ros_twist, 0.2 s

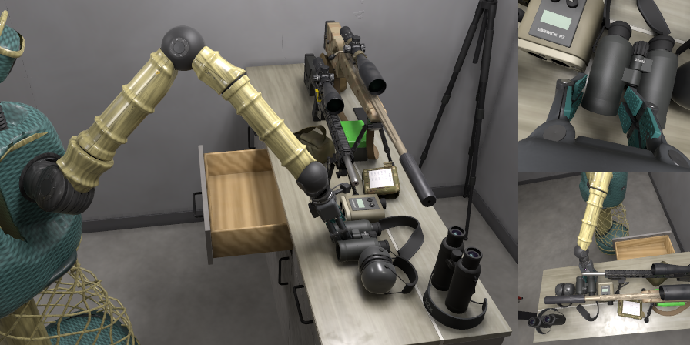R 544 -847 1028, 32 -27 -91, -72 -69 -5, 65. Camera -504 -1350 2076, 64 49 -59, 60 -80 -1

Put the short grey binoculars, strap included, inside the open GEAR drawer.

twist: {linear: {x: 0.006, y: 0.002, z: -0.060}, angular: {x: 0.38, y: 0.55, z: 0.05}}
gripper: {position: 0.065}
